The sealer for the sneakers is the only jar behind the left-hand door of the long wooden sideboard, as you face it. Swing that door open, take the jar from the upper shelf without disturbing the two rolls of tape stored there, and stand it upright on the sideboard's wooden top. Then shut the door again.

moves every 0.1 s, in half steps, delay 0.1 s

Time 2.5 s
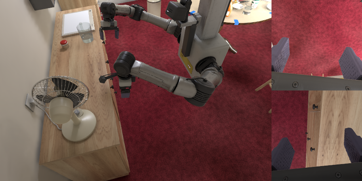C552 R440673494491592461415472455094e485671571 L472666383487599510491489599094e552647359

hold
R500496500 L500496500
R500484500e500484500 L500484500e500484500
R500468500e500466500 L500468500e500466500
R498454499e501456498 L500454500e499456502
R498450499e500456496 L500450500e499456504
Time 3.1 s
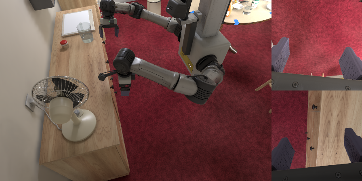C552 R441667494490592461415472455094e485667571 L472661383487599510491489599094e552643359

R500454500e501458498 L500454500e497458501
R502460501e500458500 L500460500e498460499
R502462501e500460500 L500462500e500460500
R500460500e500462500 L500462500e500460500
R500460500e500460500 L500460500e500460500
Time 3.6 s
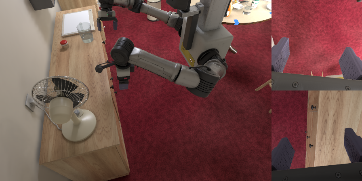C552 R441655494491592461415472455094e485655570 L472649383487599510491489599094e552632359

R500464500e499462502 L500464500e501462498
R500476500e500470504 L500476500e501468496
L500490500e501484496
hold
hold
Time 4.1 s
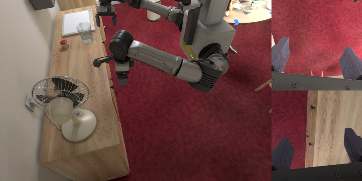C552 R440649494491592461415472455094e485647571 L472642383487599510491489599094e553623359

hold
hold
B500500498
L500500500 B503500488
B507500470
B511500454
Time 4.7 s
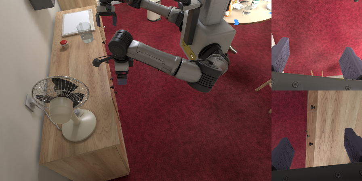C552 R441649496490592461415472456094e486647572 L470642384488599510492489599094e550623359

B513501446
B513501447
L501500498 B510501458
B506501475
hold
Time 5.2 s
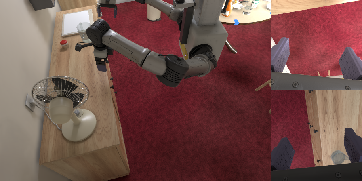C552 R439649523483592464408472472094e498647589 L447642407490599512510489599094e522623368

hold
hold
hold
hold
hold
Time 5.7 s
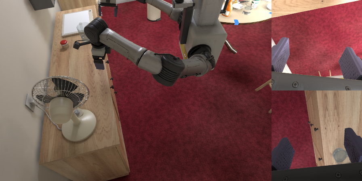C552 R439649524483592464408472473094e498647590 L446642409490599513512489599094e520623368

hold
L493520525508506501472
L486540555518514502500
L484550573524518505500
L484554579528518506500
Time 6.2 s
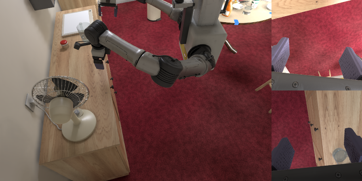C552 R439649524483592464408472473094e498647590 L445646414490598519517483597094e518626368

L486556584530518505500
L491556588535516504500
L496556592537514503500e475546499
L498554591537512503500e476544502
L500552592537508503500
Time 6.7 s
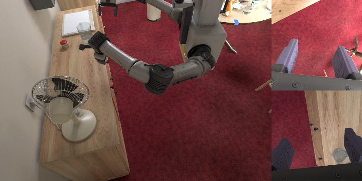C552 R439649524483592464408472473094e498647590 L442662438491587548532457584066e511637368

L503552591538504501500
L505550589538500501500
L505548585539498499500
L506550583537492499500
L504552581537488499500
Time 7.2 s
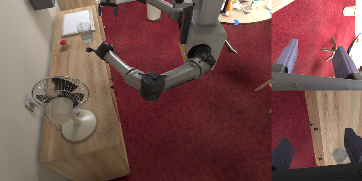C552 R439649524483592464408472473094e498647590 L442676462492565575536431563066e504652370

L503556573535482498500
L503562567530478494500
L501568560524472494500e484524520
L500576553519468494500e484496526
L500582545513466494500
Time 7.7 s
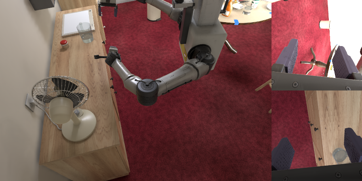C552 R439649524483592464408472473094e498647590 L443694483476541588521414546066e498664375

L504588536505466493500
L506592524498466493500
L504596512489466494500e474418616
L508598503482466496500e478456607
L512596496476468495500e480486589
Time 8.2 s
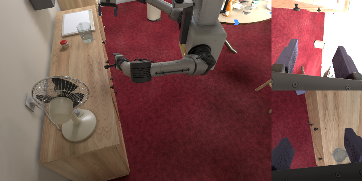C552 R439649524483592464408472473094e498647590 L444716490455542579503412548066e492647395

L516592491471472498500e483500581
L517586487468476499500e485508575
L518580485468480501500e488514568
L520572482467482503500e490518562
L518564479464486504500e492524550
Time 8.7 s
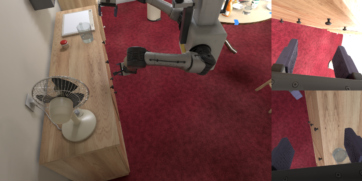C552 R439649524483592464408472473094e498647590 L448741488438559552488427567066e487647416

L515556478464488506500e492530538
L508548477466490506500e493530530
L506540477465492508500e494530528
L502530477464494510500e495528524
L499524478465494513500e496528522
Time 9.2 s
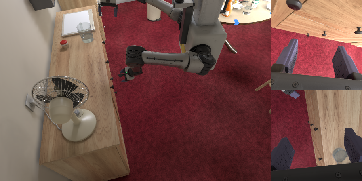C552 R439649524483592464408472473094e498647590 L451755481430567524483452586066e485655426

L493516478465496513500e498524518
L489510479467498515500e499522521
L485500484468498518500e499518519
L482494485468500518500e499518515
L479490488472500517500e500514513
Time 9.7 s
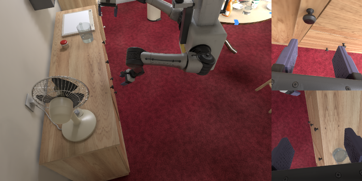C552 R439649524483592464408472473094e498647590 L449759475420560498485483597066e485663433

L477488492477500515500e500510511
L481486495480500514500e500512506
L484486496485502512500e500508506
L490492498491502507500e500500504
hold
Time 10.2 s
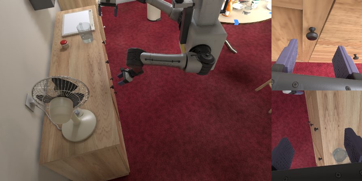C552 R439649524483592464408472473094e498647590 L444756473413548489487499599066e485665434

hold
hold
L484518496503496499500e496534477
Re500498500 L469538493503490497500e494566459
L459550485501488496500e498582454
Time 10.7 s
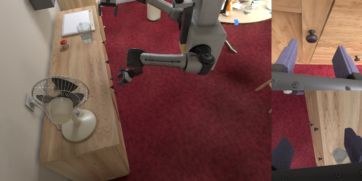C552 R439649524483592464408472473094e498647590 L442757473413547488486500599066e484667433

L454552485501490496500e502584465
L456548486501492498500e507574470
L461540490501494498500e509562482
L469532491e509552482
L477522494e508542484
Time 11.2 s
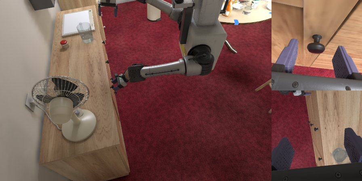C552 R439649524483592464408472473094e499647590 L431770470416550480477500597066e485688424

L489512496e505524491
Le501508496
hold
L500500500500500500460
L500500500500500500460
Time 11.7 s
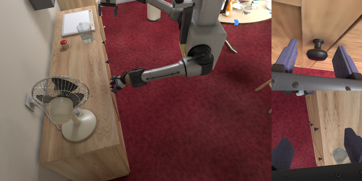C552 R439649524483592464408472473094e499647590 L428773469416550480477500597066e486693422

L500500500500500500460
hold
L500500500500500500460
L500500500500500500460
L500500500500500500460
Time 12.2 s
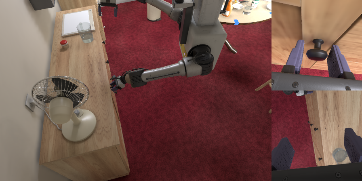C552 R439649524483592464408472473094e499647590 L428772469416550480477499597041e486693422

hold
R499504502498500499500 L502500501
R500526513492500497500 L518500504500504500500e503508486
R499552525485500494500 L536500507500508500500e505518474
R501572532478500490500 L554500509500512500500e509524459
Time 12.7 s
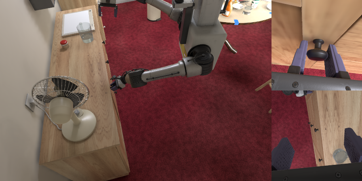C552 R438653526484590460407472475094e500652594 L430773469415550482478500598034e487695419

R506586536473502488500 L571500511500516500500e510524457
R512592536470504489500 L588502511500518500500e514526452
R516592538469506491500 L595500509500520500500e512518457
R520592537469508491500 L594500505500520500500e509512469
R523590536469510493500 L589502501500518500500e513520464
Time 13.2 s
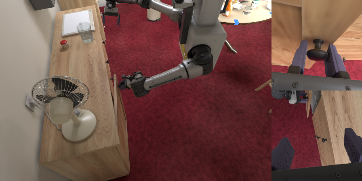C552 R440674535490580440405475483094e507668606 L448772472413550494493499600034e489700409

R526584533468514495500 L588502498500518500500e519528460
R529582530468516495500 L589502495500518500500e519526460
R530576528470518495500 L588502492500518500500e524532458
R531570526470522495500 L588502488499518497500e534542449
R530562524472524496500 L587502485499518497500e542546445
